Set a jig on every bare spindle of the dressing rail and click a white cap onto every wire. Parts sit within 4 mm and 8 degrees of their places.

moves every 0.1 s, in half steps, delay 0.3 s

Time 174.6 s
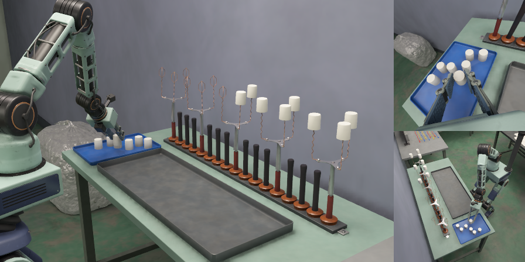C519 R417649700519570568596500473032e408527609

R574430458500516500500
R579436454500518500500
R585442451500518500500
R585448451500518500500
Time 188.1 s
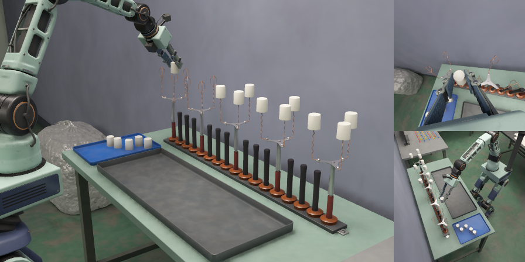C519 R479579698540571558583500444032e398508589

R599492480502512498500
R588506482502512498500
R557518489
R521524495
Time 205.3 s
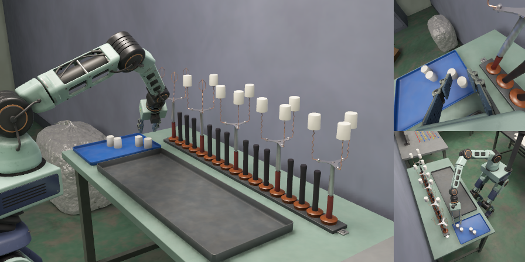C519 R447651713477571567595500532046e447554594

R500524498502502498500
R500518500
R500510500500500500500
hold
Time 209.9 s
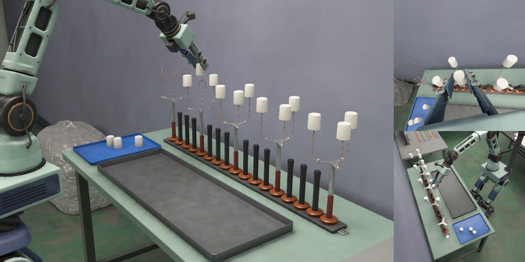C519 R500576671547571552574500433031e403505579

R499544494
R498542489
R497536491
R499528496
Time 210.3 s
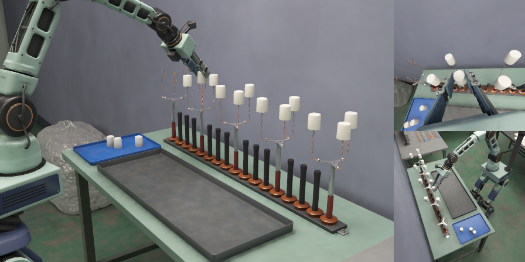C519 R502584670548570553574500433031e406505579

R500524498
R498524500
R497524504
hold
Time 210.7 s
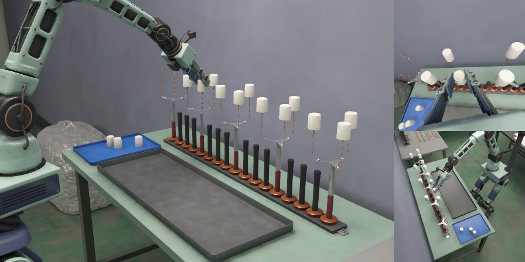C519 R502591668548569554574500433031e408506579

R497512506
R497500506
R497494504
R498488502
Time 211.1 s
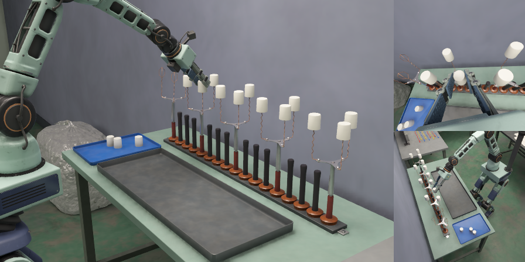C519 R502591668549569554574500433032e408506578

hold
hold
hold
hold
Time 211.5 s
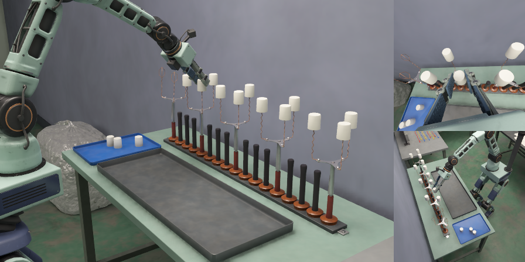C519 R501590669548570553574500433031e407506579

R500498500
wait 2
R500504500
R500510502
hold
R500504500500500500514
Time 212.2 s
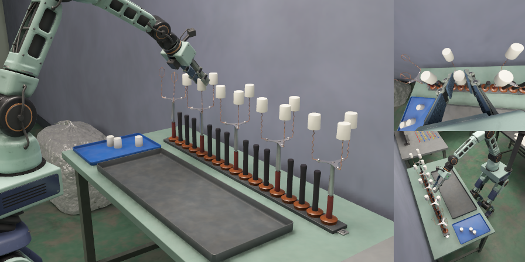C519 R501589669548570553574500433031e407506579

R498500500
hold
hold
hold
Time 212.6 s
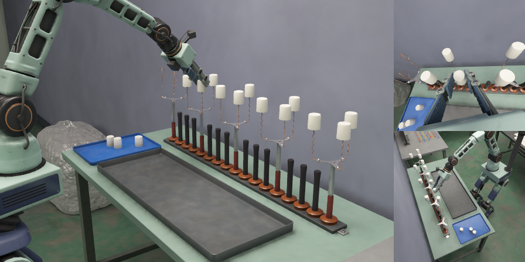C519 R501591669548570553574500433035e407506579

hold
R493486493
R482470485
R461456479500498498500
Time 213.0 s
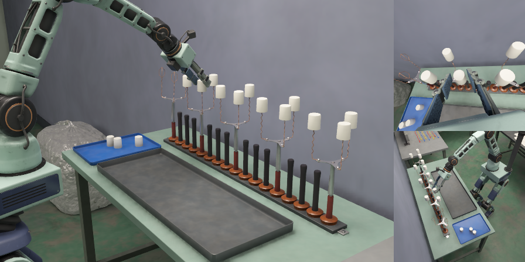C519 R501591669548570553574500433046e407506579

R442456484502498498500
R427488512502496498500
R424526540502494498500
R430552557502492498500
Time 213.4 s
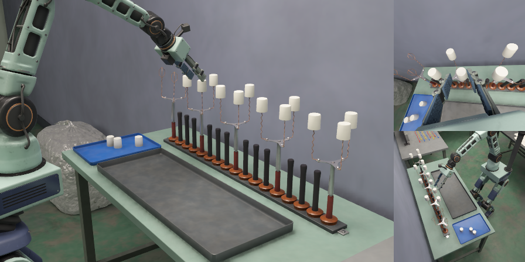C519 R495584666548569554575500434046e402503575

R436558558504492499500
R437562558504490499500
R439562561502486498500
R439560561502486498500
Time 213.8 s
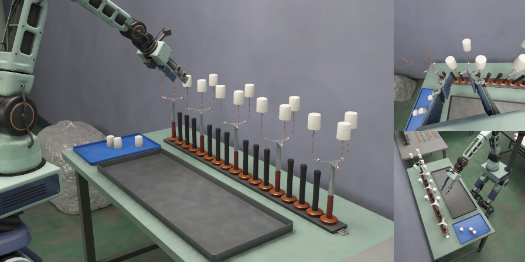C519 R479590675546567558578500437046e396501575

R439560559504486499500
R437560560504486499500
R439560561505486497500
R437560562505484497500e528536541
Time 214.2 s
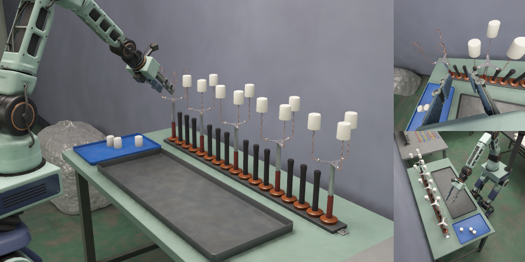C519 R466603688542565563583500445046e398505584

R439560559504486499500e530540541
R444560558504488499500e523542546
R440564557504486499500e516546551
R444572554504486499500e515554553
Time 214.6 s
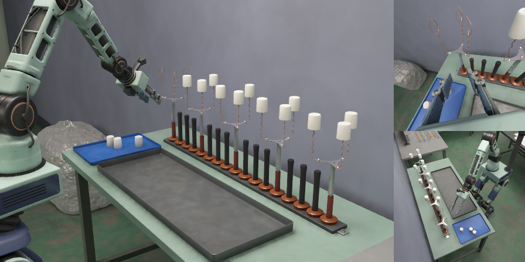C519 R452617702536562570589500454046e403512593

R454574547504490499500e516558551
R462582536502492498500
R474580524
R488562512502498500500
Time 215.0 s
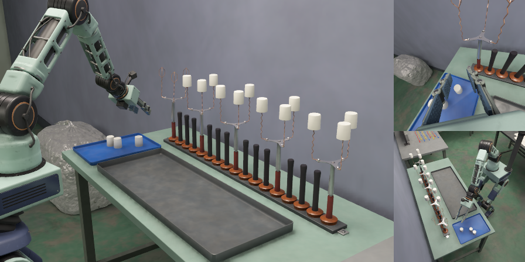C519 R440632714530560574593500463046e406522605

R497536504502498500500
R500518498
hold
hold
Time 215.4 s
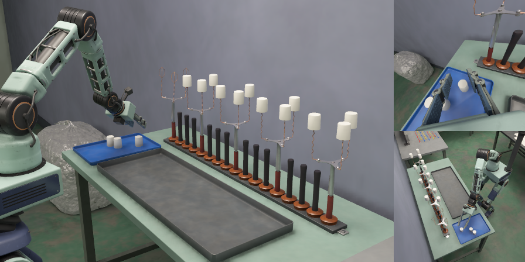C519 R435647719528559576594500466046e409535614

hold
hold
R502512502
R501526504
R501538504
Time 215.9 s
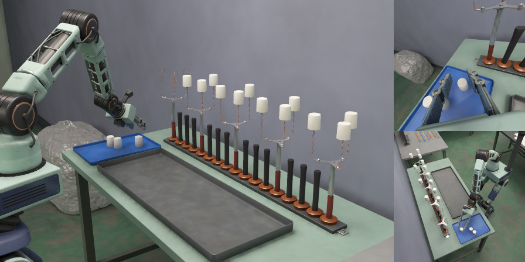C519 R435648719528559576594500466046e410537615

R502540502
R500538500500500502500
R500530500
R500520500500500500500
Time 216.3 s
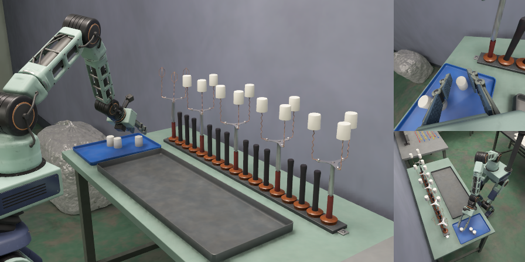C519 R435655720528559576594500466046e411540617

R498518500
hold
hold
hold
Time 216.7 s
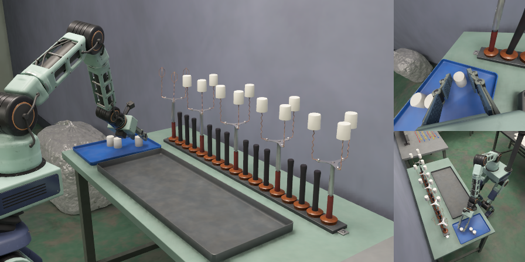C519 R436661720527559576594500466046e413546619

R500502500500500500460
R500502500500500500460
R500500500500500500460
R500498500500500500467
hold
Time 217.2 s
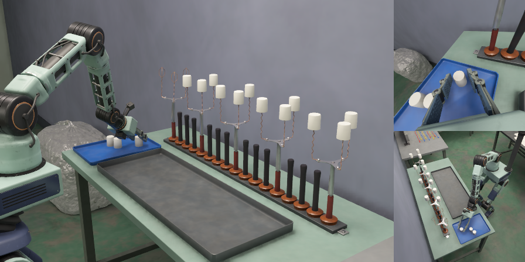C519 R435662720527559576594500466043e413547619

hold
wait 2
R500482500
R500458500
R502424498
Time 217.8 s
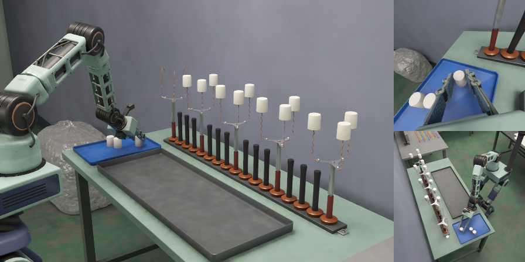C519 R435661720527559576594500466032e413547619

R506402499
R514392500500502500500
R522390500500504500500
R529392499500504500500
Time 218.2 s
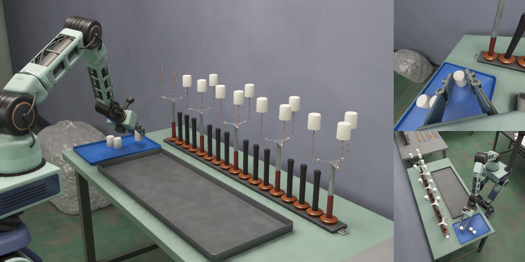C519 R436652720527559576594500466032e411540616

R535394498500506500500
R538396500500506500500
R538398500500506498500
R545396499500506498500
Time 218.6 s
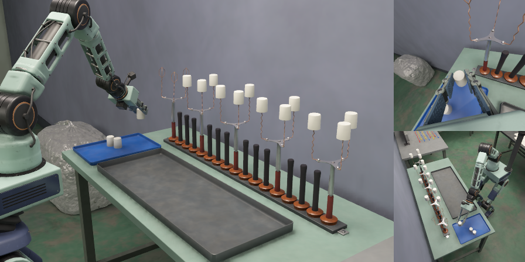C519 R440628719529559575593500464032e405524607

R546398502500506500500
R552400505500508500500
R553406509500508500500
R558410518500506498500
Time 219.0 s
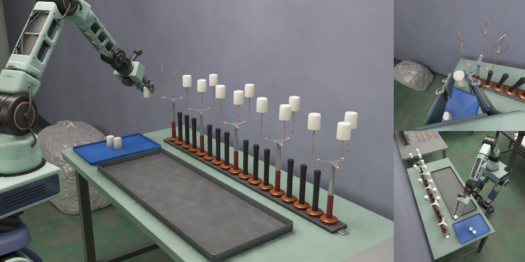C519 R449605719532559574592500460032e399515600

R564416527500504498500
R574432541
R581450552502502500500
R580480556502504498500
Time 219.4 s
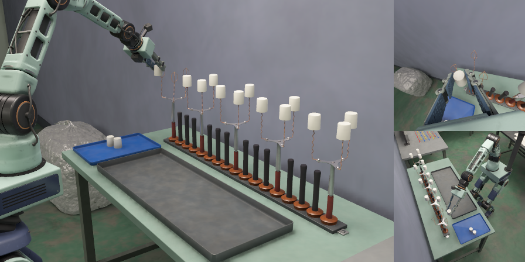C519 R460584721536559572590500456032e395513598

R572500553
R545518536502502498500
R516524513
R500514502
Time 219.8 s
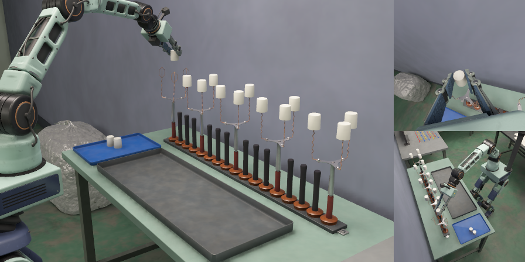C519 R477573730537560571589500454032e403524608

hold
hold
hold
hold
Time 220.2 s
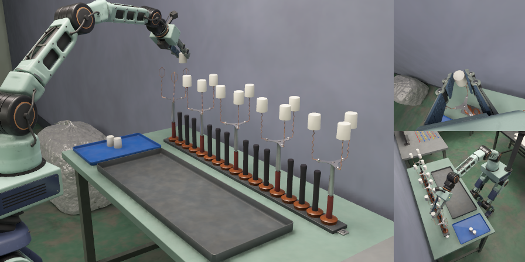C519 R483577735538559571588500453032e408532612

R508512501
R514526502
R512540502e502514511
R502542502e499510508
R492542501e497504508
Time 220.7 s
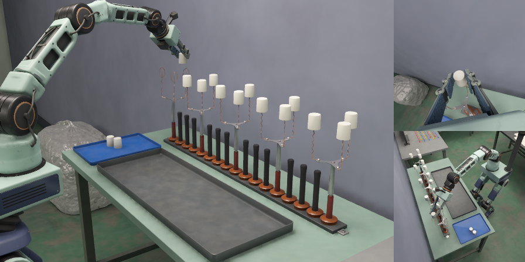C519 R483578735538559571588500453032e408532613

R492540499e497500504
R492536499500500502500
R496530499
R498528500
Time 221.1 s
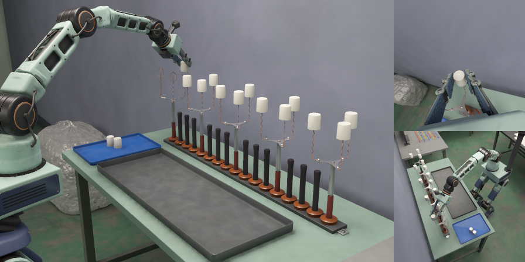C519 R484587736538559571588500453032e408534614

R496534499
R496534499
R494530499
R494516499
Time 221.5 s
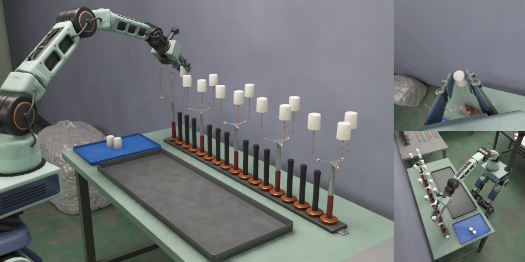C519 R484591736539557572588500453032e409535614

R494500499
R496492499
R498486500
R500484500
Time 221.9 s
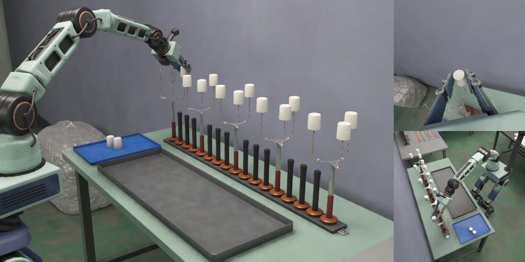C519 R484592736539557572588500452032e409535614

hold
hold
hold
hold
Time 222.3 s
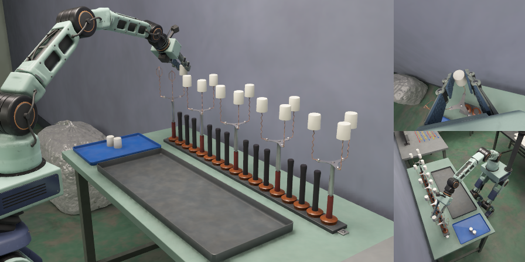C519 R483590736538559571588500453032e408534614

R500508500498504500500
R500514500498506500514
R498510502
R500502500
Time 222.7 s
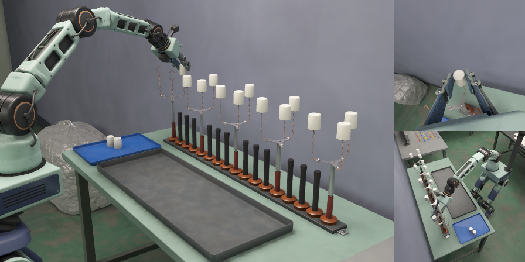C519 R484590736538559571588500453032e408534614

hold
hold
hold
R494486489
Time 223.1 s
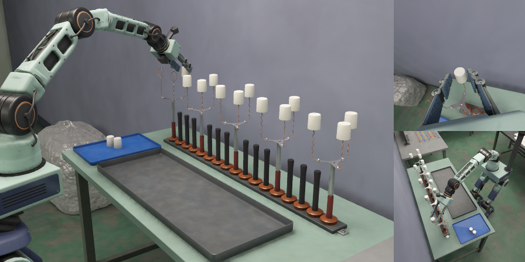C519 R483591736540560570587500451046e407535615

R484470475
R461456457498494500500
R440460447496488499500
R422492459496484499500
R411534477494482501497
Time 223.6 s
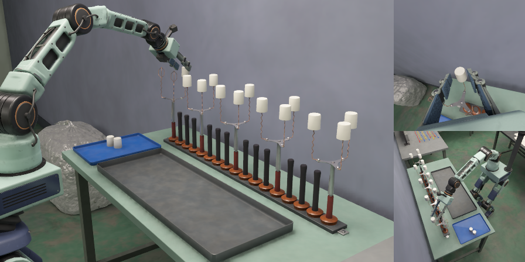C519 R482588733540560570587500451046e405531613

R408564493491478503500
R413570498491474503500
R418572494491468503500
R424568493493464503500
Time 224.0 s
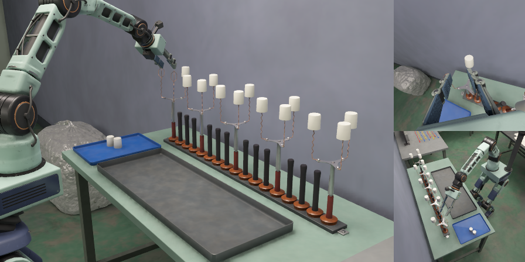C519 R466587725532561572592498460044e401518602

R429562490495462503500
R433560489496460501500
R437558487496460501500
R438558485495462503500
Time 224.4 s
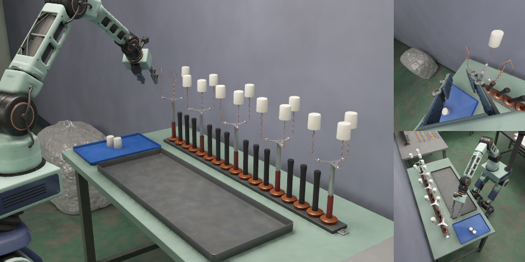C519 R447603724515566574598497482043e408518599

R438558484497462504500
R440562482498460502500
R442572480496462501500
R442582482496464501500
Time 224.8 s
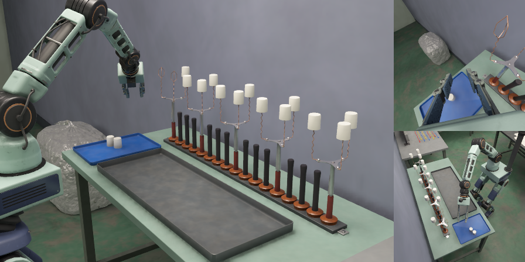C519 R433616721493569572599498511043e422525596

R456588486498472502500
R469590489498482502500
R483568493500490500500
R494542499
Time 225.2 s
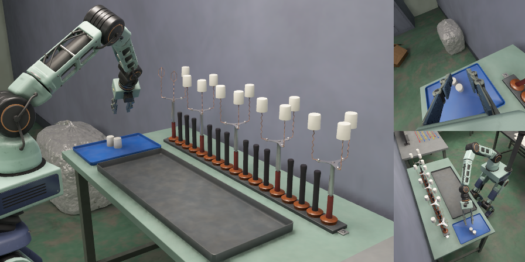C519 R419632717473571565592499539043e433536597

R502518500
hold
hold
hold
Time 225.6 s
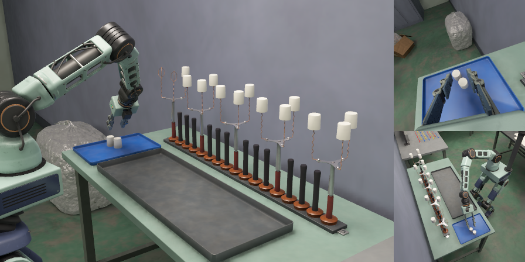C519 R415647716467571562588500548043e438548600

hold
R500514498
R502528498
R502540500
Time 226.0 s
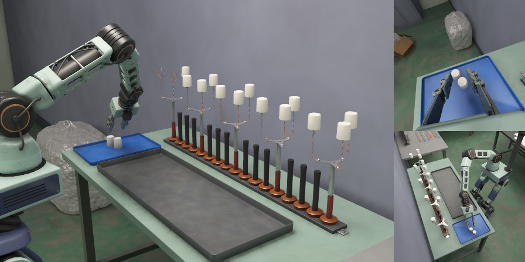C519 R415648716467571562588500547043e439548601

R500544500500500502500
R500540500
R502532498
R500524498
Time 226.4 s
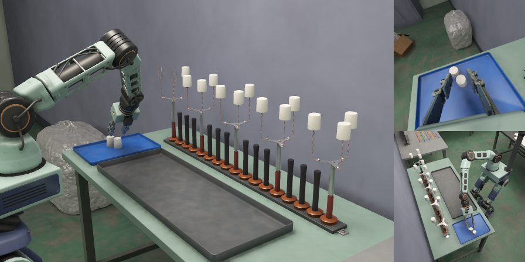C519 R416654716466571562588500548043e440552601

R500520500
hold
hold
R498500500498502500460
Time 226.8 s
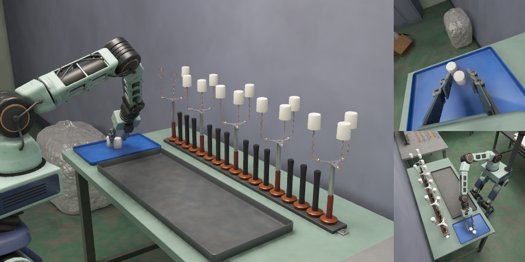C519 R416661716466571562588500547043e442558602

R500500500498502500460
R500500500500500500460
R500500498500500500465
R500500500
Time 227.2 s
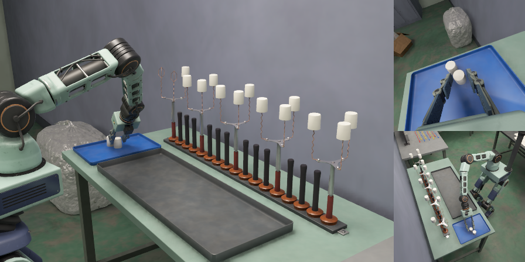C519 R415662716467571562588501547040e442559603

hold
hold
hold
R500480500
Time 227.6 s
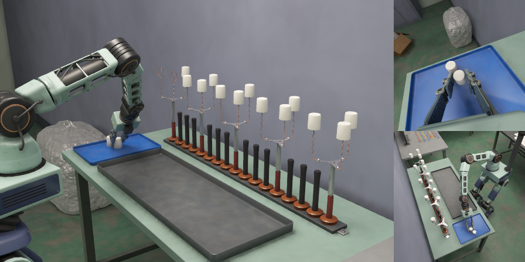C519 R416662716467571562588501547032e441559603

R500456500e489462494
R502426500500502500500e479438490
R506404503500506500500
R513394508500516500500
R520396513500524500500
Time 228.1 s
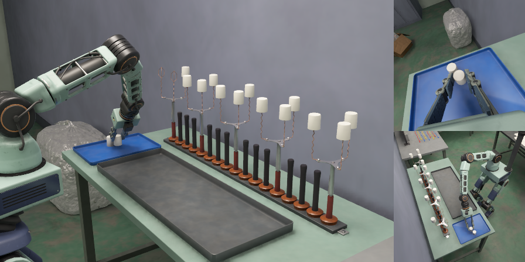C519 R416657716467571562588501547032e440555602

R525402518500532500500
R531414519498536500500
R533424520498538500500
R537424522500540498500
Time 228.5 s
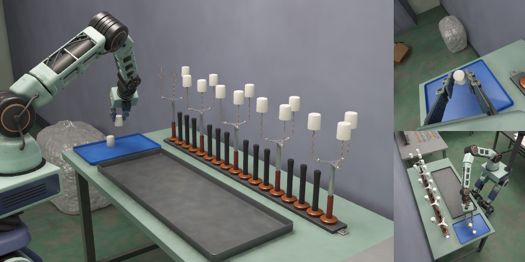C519 R418635717474571566593500536032e433537599

R541426523500538498500
R545424524498538498500
R550418527498538498500
R554412527500538498500
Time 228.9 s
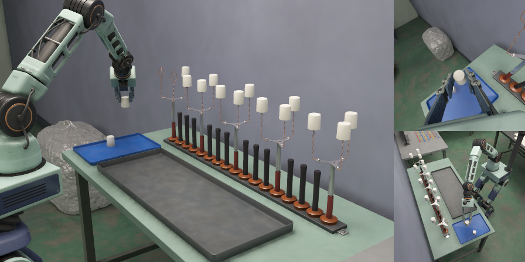C519 R426617722494571570600501508032e416522599

R559412526500530498500
R562412527500522498500
R569418526500518500500
R573420526500516500500
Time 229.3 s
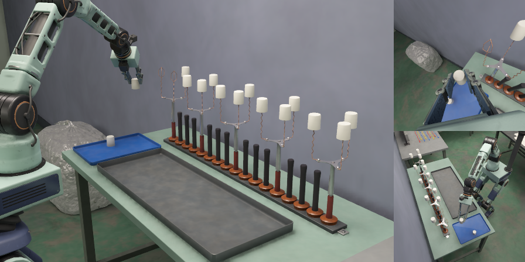C519 R436598727514571569598500480032e397517603

R569438524500522498500
R563460523502528498500
R538492516502520498500
R515518507500508498500
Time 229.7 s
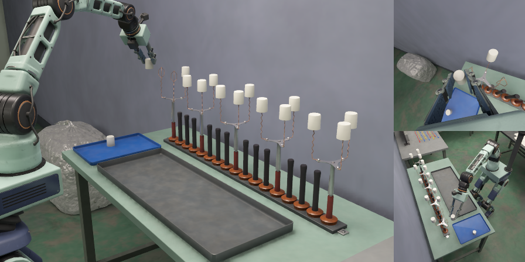C519 R451579733524572566594500466032e395522608

R504516501
hold
hold
hold
